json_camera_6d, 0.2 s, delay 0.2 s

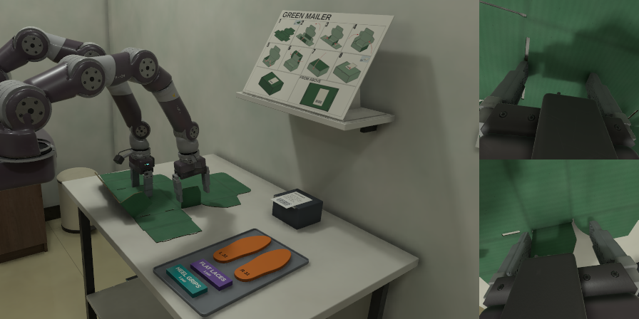R -156 113 1408, 5 92 39, 82 -26 50, 92. L -350 104 1503, -5 94 34, 61 30 -74, 94. Base. Camera 632, 5 -94 -33
{"right": {"position": [-0.156, 0.113, 1.408], "rotation": [-0.566, -0.298, 0.768, 0.823, -0.263, 0.504], "gripper": 0.092}, "left": {"position": [-0.350, 0.104, 1.503], "rotation": [0.792, -0.173, 0.585, 0.609, 0.295, -0.736], "gripper": 0.094}, "base": [0.000, 0.000, 0.000]}

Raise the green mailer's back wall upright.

{"right": {"position": [-0.148, 0.108, 1.425], "rotation": [-0.618, -0.294, 0.729, 0.785, -0.291, 0.547], "gripper": 0.091}, "left": {"position": [-0.345, 0.106, 1.502], "rotation": [0.756, -0.185, 0.628, 0.653, 0.286, -0.702], "gripper": 0.094}, "base": [0.000, 0.000, 0.000]}
